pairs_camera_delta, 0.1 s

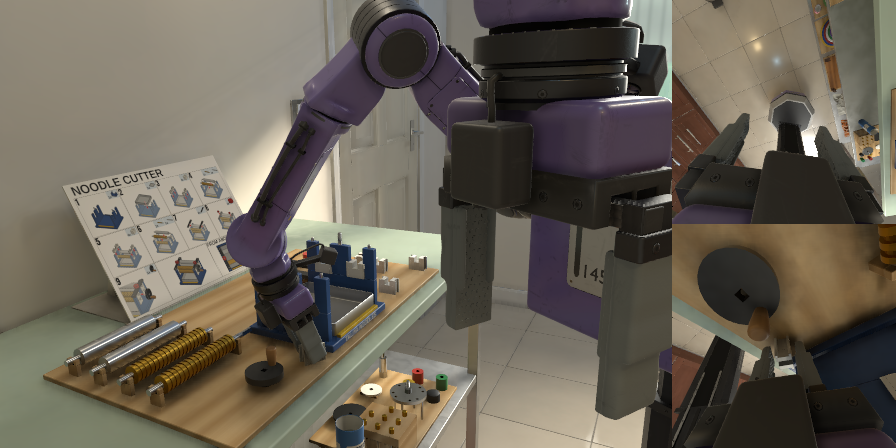R -42 198 899, 34 84 43, -53 -20 82, 32. L 104 60 294, 4 96 26, -46 -21 86, 94. Base. Camera 456, -4 -96 -26

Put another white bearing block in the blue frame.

R: position x=+0 y=+0 z=+0 grip=-32 | L: position x=+0 y=+0 z=+0 | base forward=+0 left=+0 turn_left=+0.0
